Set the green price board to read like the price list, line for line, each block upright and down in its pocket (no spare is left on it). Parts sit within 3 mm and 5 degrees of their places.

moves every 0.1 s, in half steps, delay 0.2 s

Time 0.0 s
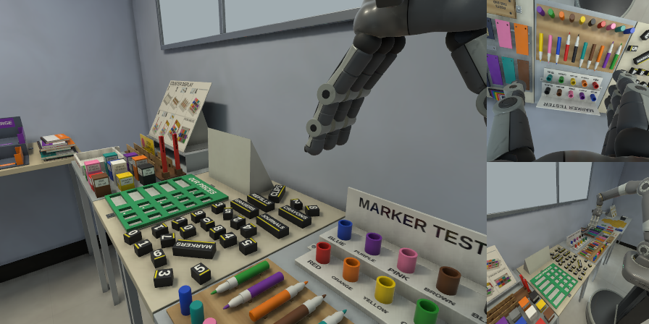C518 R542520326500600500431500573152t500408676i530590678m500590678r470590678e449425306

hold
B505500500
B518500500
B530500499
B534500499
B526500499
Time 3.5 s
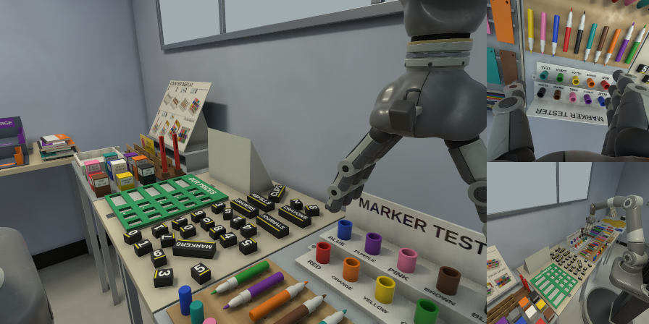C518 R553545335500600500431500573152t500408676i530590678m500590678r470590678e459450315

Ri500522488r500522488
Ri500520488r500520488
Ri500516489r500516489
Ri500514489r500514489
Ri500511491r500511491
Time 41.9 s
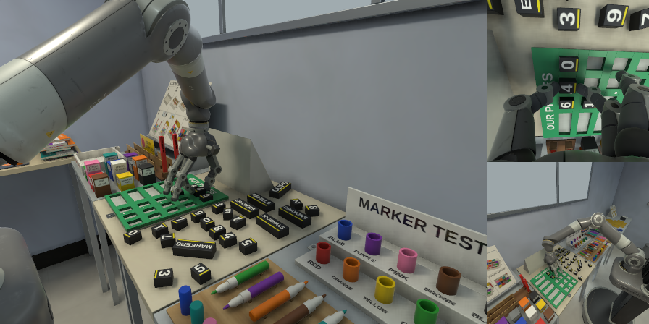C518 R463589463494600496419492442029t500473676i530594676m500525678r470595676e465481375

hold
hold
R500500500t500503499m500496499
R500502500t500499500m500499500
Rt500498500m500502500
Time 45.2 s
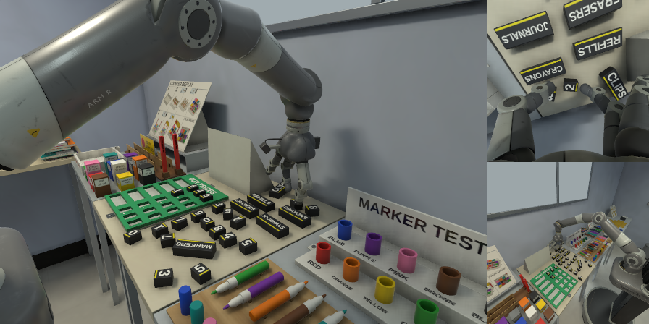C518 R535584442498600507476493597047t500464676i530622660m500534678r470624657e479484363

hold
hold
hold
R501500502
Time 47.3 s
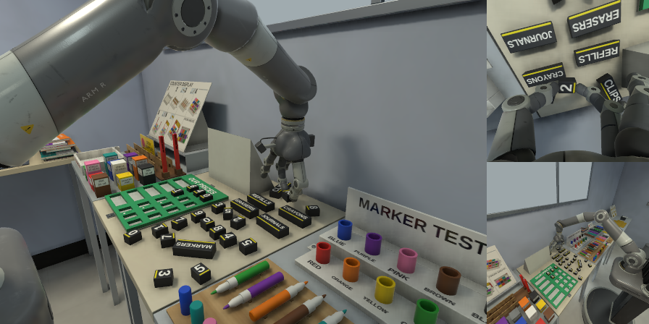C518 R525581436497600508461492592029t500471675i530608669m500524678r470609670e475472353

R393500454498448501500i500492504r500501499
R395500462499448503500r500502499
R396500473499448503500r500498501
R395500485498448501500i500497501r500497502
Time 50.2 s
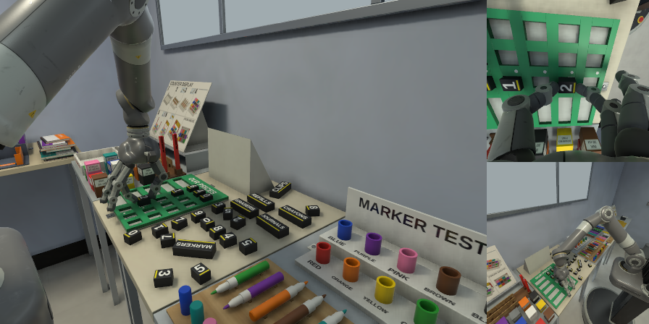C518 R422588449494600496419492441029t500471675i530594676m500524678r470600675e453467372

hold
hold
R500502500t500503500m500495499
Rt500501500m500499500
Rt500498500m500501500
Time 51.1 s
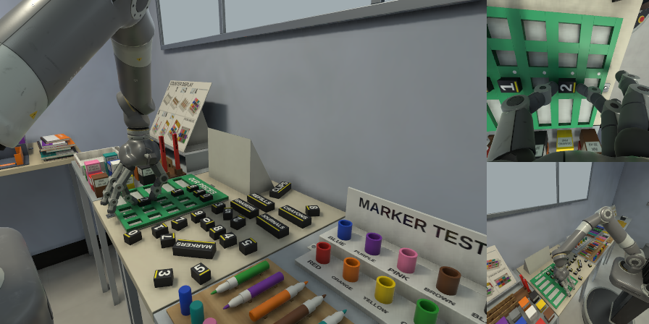C518 R422589449494600496419492441035t500468676i530594676m500527679r470600675e453468372

R514466488500514500500t500501500i500517491r500515491e503482476
R533476472500536500500i500517490r500516490
R553492454500560500500i500516489r500513490
R570498439500576500500i500514490r500507494
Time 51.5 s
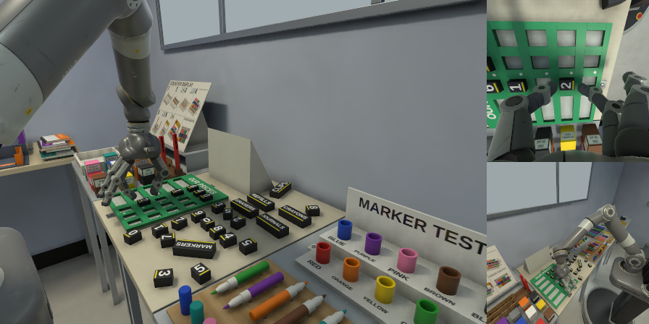C518 R426583446493600497412492454038t500468676i530609668m500530679r470614666e454464367

R579500432498586501500i500510492r500505496
R580500429498590501500t500499500i500505495r500504497
R578500430500588500500r500505496
R566500441500576500500i500502498r500505495
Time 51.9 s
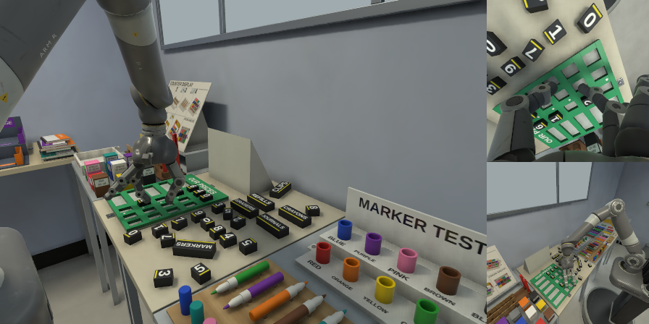C518 R443583432492600501402492516038t500468676i530623659m500530679r470619662e453454352

R551502455498558501500r500504496
R533510472498538501500r500504496
R519516485499520498500
R508512494499508498500
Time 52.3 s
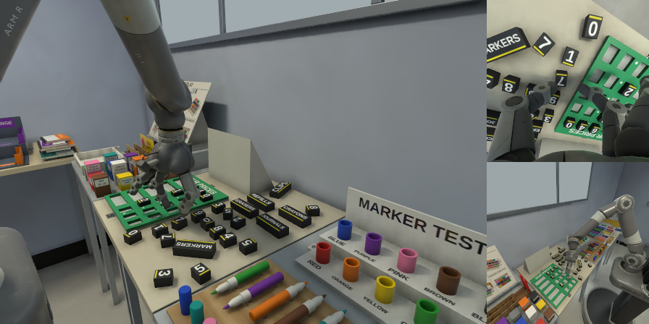C518 R454584422493600505420491559039t500467676i530625656m500530679r470620661e450450344

hold
hold
R499500498r500505496
R500502500t500504500m500494499r500504497
R500514500t500505500
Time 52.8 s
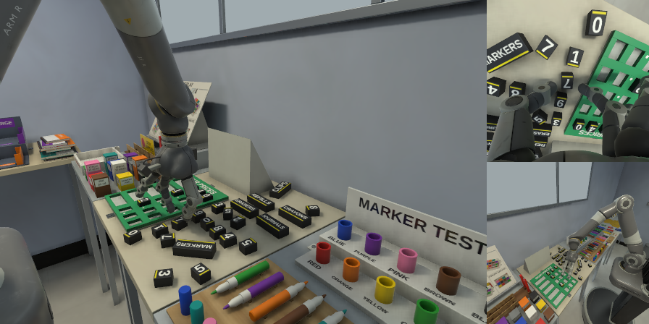C518 R455586421494600505422492562039t500467676i530625656m500530679r470621660e450450345

R500526500t500505500m500494500
R498526501t500505500m500495500
R500518500t500505500m500495500
Rt500505500m500495500
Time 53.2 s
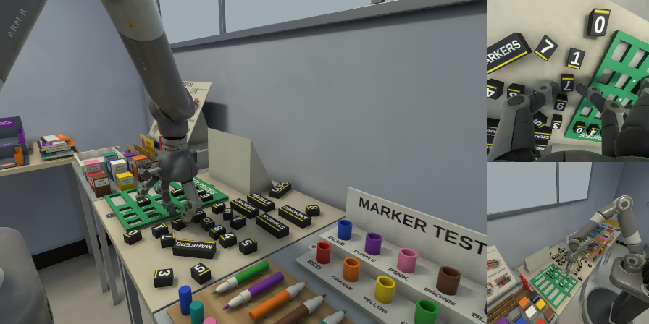C518 R455590421494600505422492562029t500472676i530625656m500524678r470623658e452452347

R500502500t500505500m500499500
Rt500501499i500499501m500496498r500501499
R500498500t500504498i500496504m500491497r500498502
R500486500t500504498i500493506m500490496r500493506
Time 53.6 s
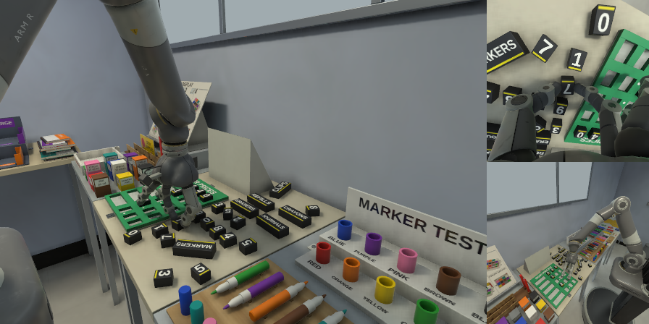C518 R455591421494600505422492562023t500476676i530625657m500522678r470623659e452452348

R499472503t500505498i500493506m500491497r500491507
R498458513500502500500i500492506r500490507
R497456529500506500500i500492506r500492505
R494470553500512500500i500492506r500492505
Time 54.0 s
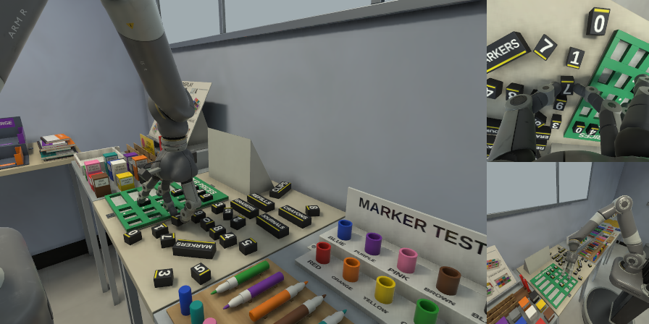C518 R455585422494600505422492562021t500475675i530617663m500520678r470613666e450450346

R492486576500518500500i500492505r500492505
R491496595500522500500i500492505r500492505
R490500602500524500500i500492505r500492504
R489510591500522500500i500492505
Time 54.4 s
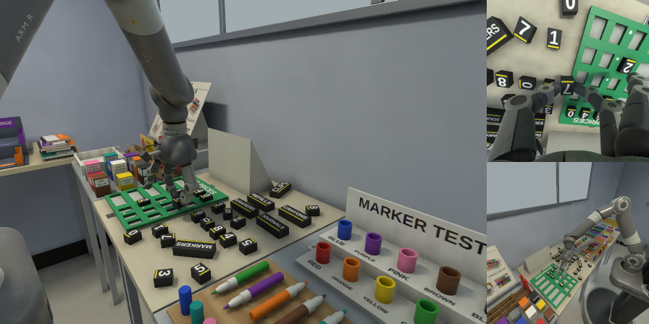C518 R454581438495600505430492571021t500475675i530607670m500520678r470604672e450454354

R490520573500516500500i500492504r500496502
R494524546502510499500i500495502r500495502
R500524525502506499500
R500514509i500497501
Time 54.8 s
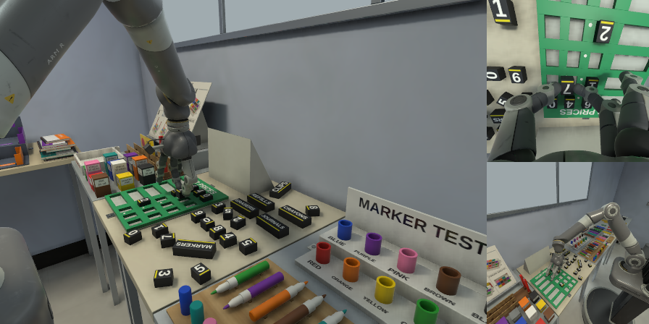C518 R452585454495600505440493580021t500475675i530598675m500520678r470598675e451462367

hold
hold
R500498500503500501500
hold
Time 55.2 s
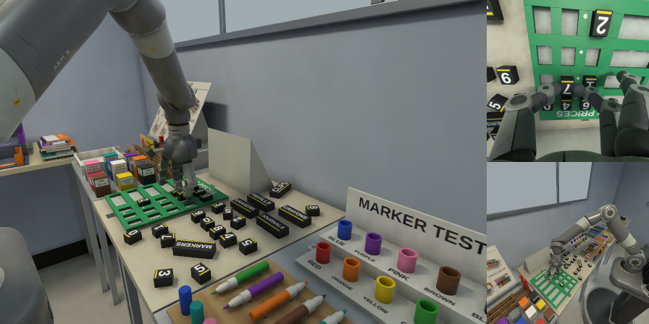C518 R451587455495600506441493581021t500475675i530595676m500520678r470595676e451464369

hold
R500502500
R500504500
R500506500
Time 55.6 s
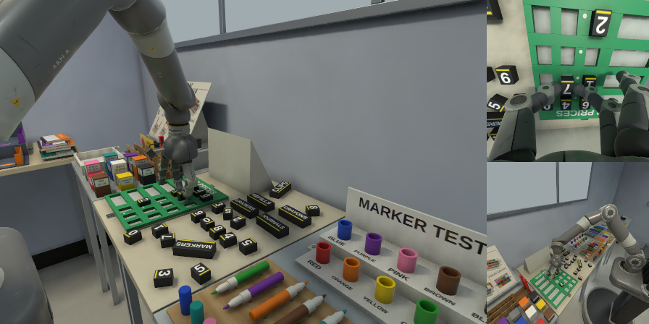C518 R452587455495600507441492581021t500475675i530595676m500520678r470595676e451464368

R500506500
R500508500
R500508500
hold
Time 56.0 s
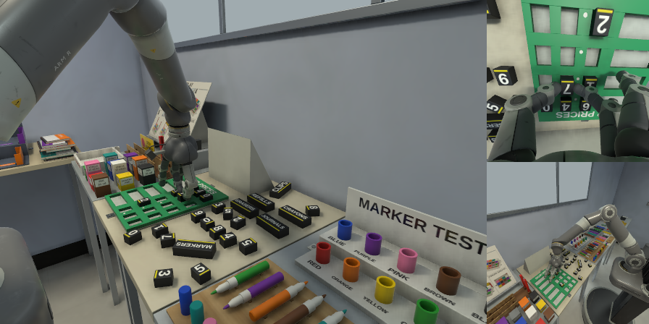C518 R451588456495600507441492581021t500475675i530595676m500520678r470595676e452464369

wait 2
Rt500503499m500496499
R502502499t500499500m500499500
Rt500498500m500501500
R500500500t500497500m500503500
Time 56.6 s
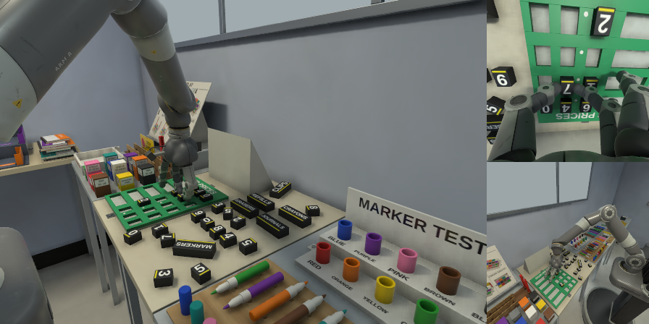C518 R451589456495600507441492581022t500475675i530595676m500521678r470595676e452464369

R500494500t500496500m500504500
R501488497500502500500t500492500i500508496m500509500r500509496
R506474490500508500500t500492500i500516491m500511500r500517491
R510466479500516500500i500517490r500517490
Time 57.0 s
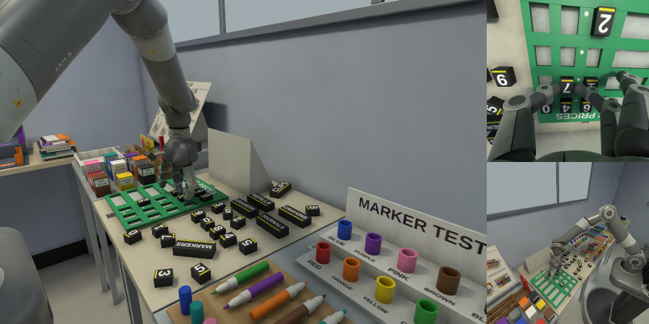C518 R452588456495600507441492581029t500472676i530595676m500524678r470595676e452464369

R521476453500538500500t500496500i500516490r500516489
R536492431500560500500i500513491r500515489
R549498420500574500500i500510492
R555500419498580501500i500507494r500507495
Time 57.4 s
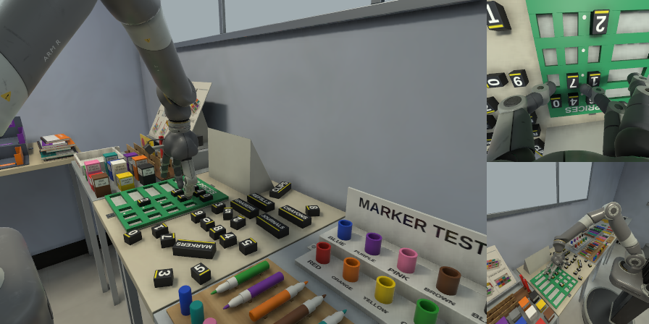C518 R455583448497600508461492592046t500465676i530615665m500534678r470615665e448456361

R561500430498578501500
R563500444498572501500i500503498r500501499
R564500462498564501500
R565500477499558498500r500502498
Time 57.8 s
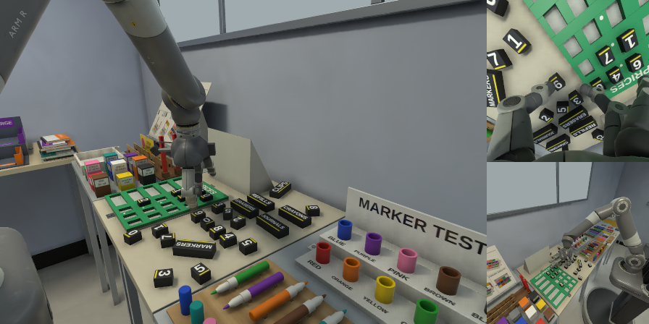C518 R468583432501600508519492598047t500464676i530623658m500534678r470623658e444451353

R568500492499552498500
R569500507500548500500
R571500524500540500500r500503497e528526524
R573502536499534498500e535534532
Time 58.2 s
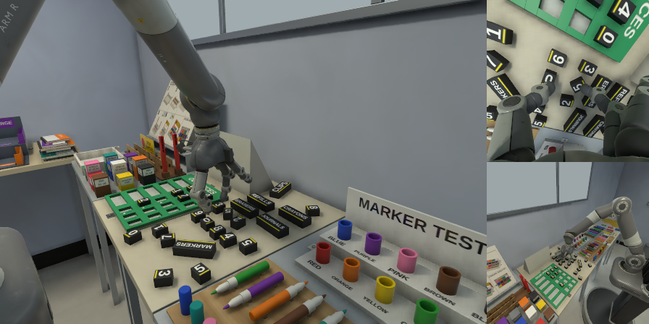C518 R483583428504600507559492580047t500464676i530625657m500534678r470622659e446453355

R574500552499528498500e536544542
R574500565500520500500e535552550
R564500566502514499500
R549502556501508497500
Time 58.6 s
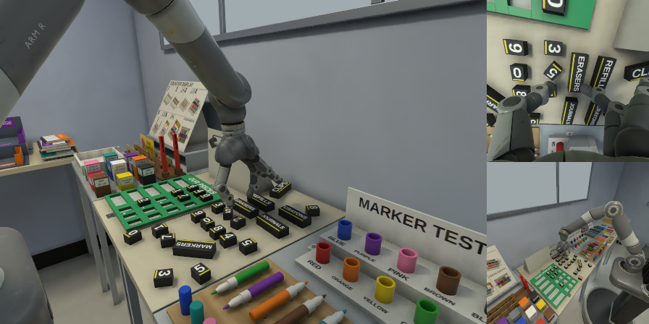C518 R500583437506600505578493563047t500464676i530625657m500534678r470622659e455462364

R531510538
R519518524502500499500
R508512511
hold
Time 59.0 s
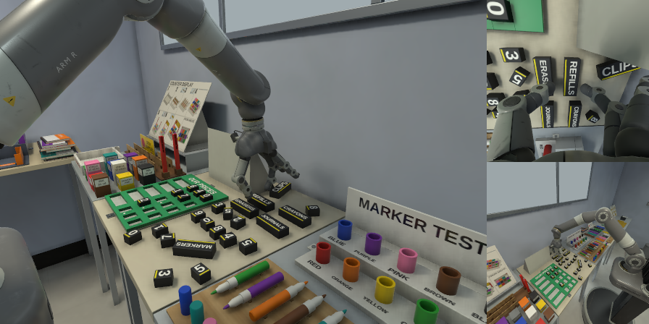C518 R509585448506600504581493558047t500464676i530625657m500534678r470622659e459471371

hold
R500500500
R502504499t500504500m500496500r500503497
R500514500m500495500
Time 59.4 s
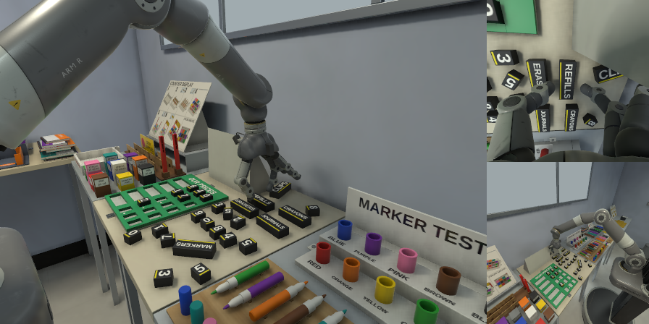C518 R510586449506600505581492558047t500464676i530625657m500534678r470622659e459471371

R498526501t500504500m500495500
R498526501t500504500m500495500r500503497
R500518500t500504500m500495500
R501508497t500504500m500495500
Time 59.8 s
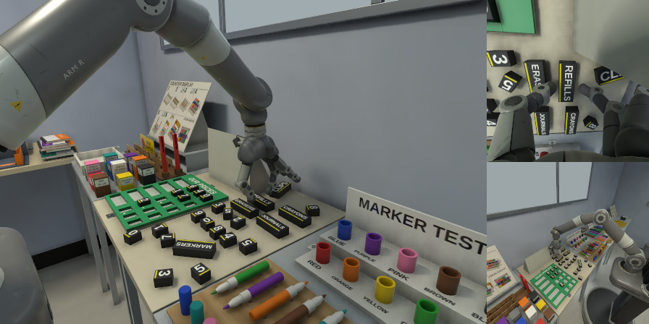C518 R510590449506600505581492558038t500468676i530625657m500529678r470622660e460473372

Rt500504500m500495500
R500500500t500499500m500499500
R500498500t500502499i500499501m500495498r500503497
R500486500t500505499i500495504m500491497r500499501
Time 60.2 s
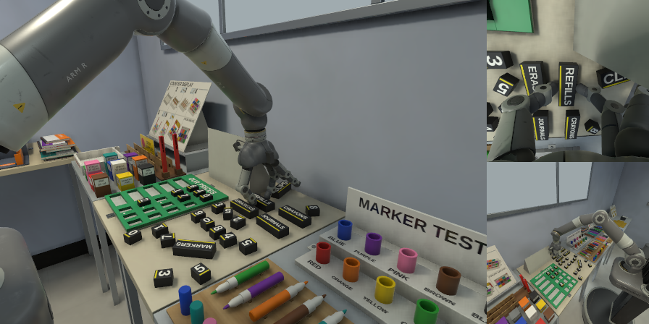C518 R510591449506600505581492558031t500471676i530625657m500525678r470621660e460473373

R497470499t500507498i500491508m500490497r500495504
R486458490r500492506
R471456479t500507498i500492506r500492506
R448466466i500492506r500492506
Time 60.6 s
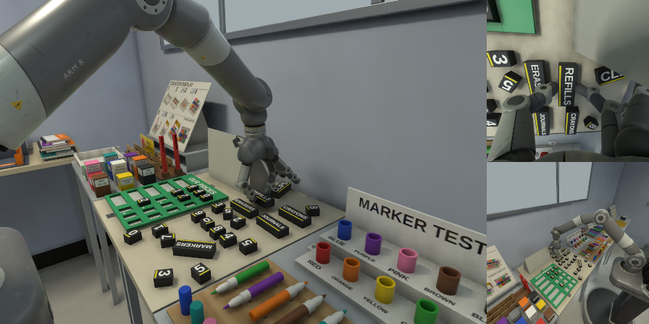C518 R509586448506600505581492558029t500471675i530618663m500524678r470616665e458470371

R429484454i500492506r500492505
R410494448i500492505r500495503
R398498447501500502500i500496503
R392500453r500496502
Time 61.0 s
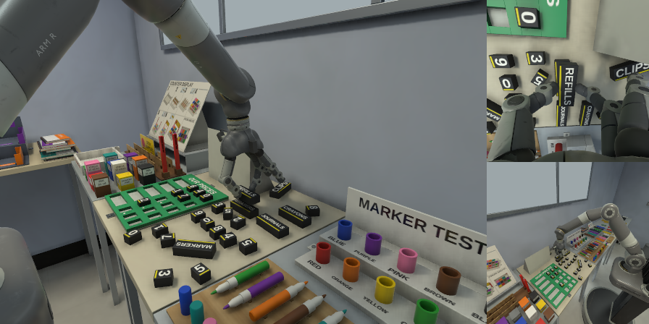C518 R494581439507600505581491558029t500471675i530608670m500524678r470606671e449458363

R394500461i500498501r500495503
R396500473499500503500i500500499r500495503
R396500482
R397500493
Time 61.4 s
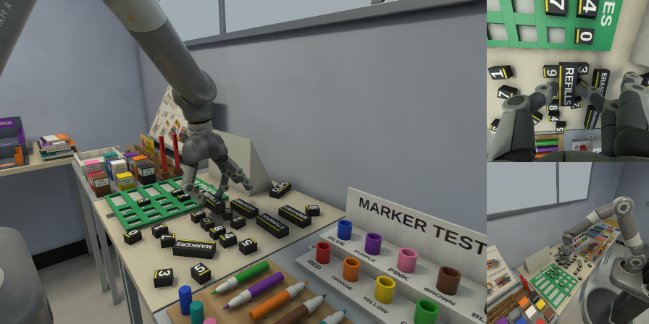C518 R470581430506600506581491558029t500471675i530603674m500524678r470602673e437449355

R399500501501500502500
R399500510
R401498518
R400500529
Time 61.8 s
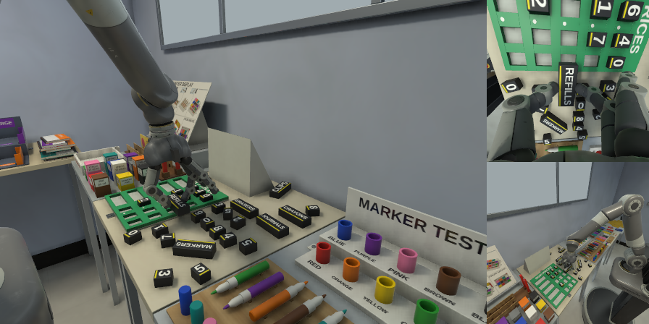C518 R447581430506600507581491558029t500471675i530602674m500524678r470601674e428446353

R400500538501498502500
R403500548502498504500
R404500554
R405500565e481524546
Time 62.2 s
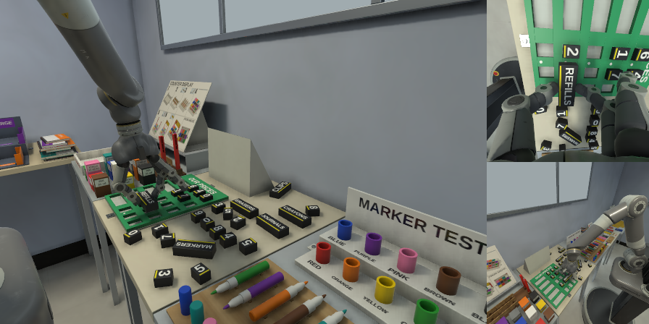C518 R425581438505600507581492558029t500471675i530602674m500524678r470601674e421447358

R407502573501500502500
R422508567
R441516556
R463520537
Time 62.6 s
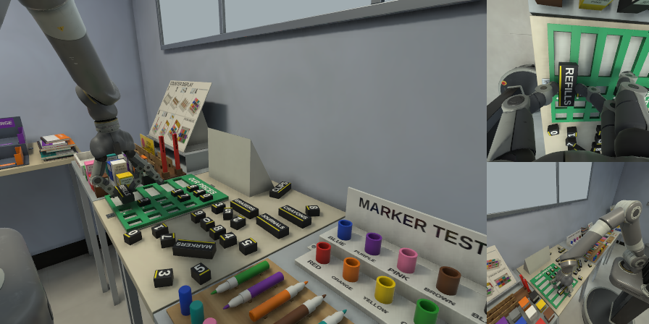C518 R405582453504600507581493558029t500472675i530602674m500524678r470601674e416453370

R481522519503500501500
R493514508
hold
hold
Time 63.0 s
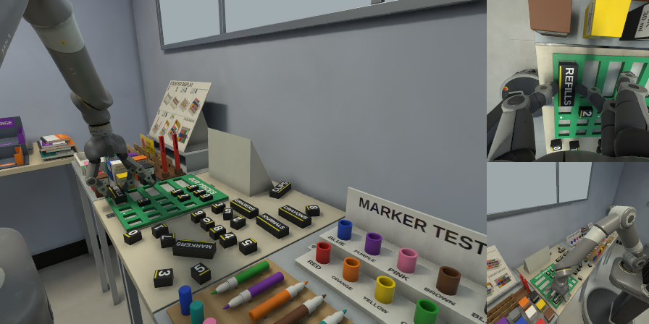C518 R399586459504600508581492558029t500472675i530602674m500524678r470601674e414458376

hold
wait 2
R500502500
R500504500500498500500
R500506500
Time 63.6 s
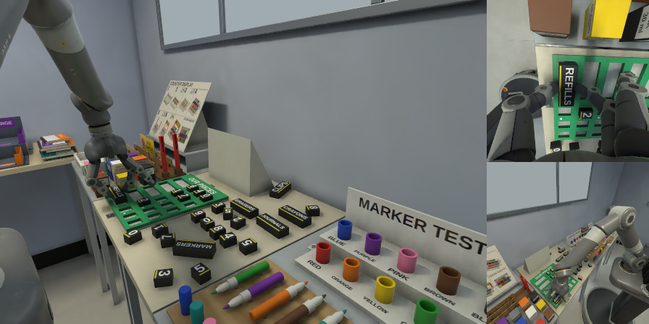C518 R399586459503600508581492558029t500472675i530602674m500524678r470601674e414458376

R501506497
R501506497
R500506500496500497500
R499506503494500497500
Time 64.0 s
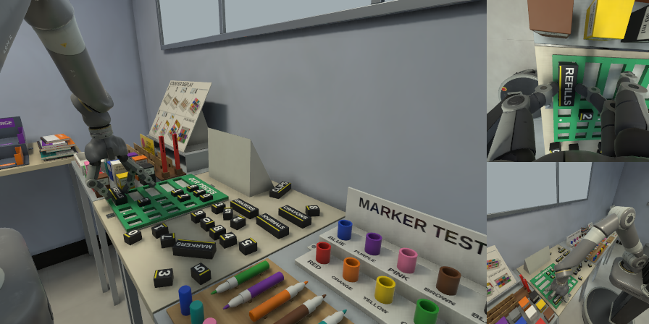C518 R399588458503600508580492559029t500472675i530602674m500524678r470601674e414458376

R499504503495500496500
hold
hold
hold
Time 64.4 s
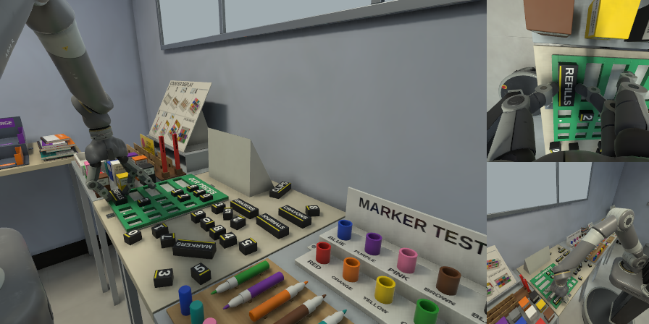C518 R399589459506600505580492559029t500472675i530602674m500524678r470601674e413460379

R500502500t500505499i500505497m500493498
Rt500502500i500502499m500498500
Rt500499500i500501500m500501500
Rt500498500i500499500m500502500
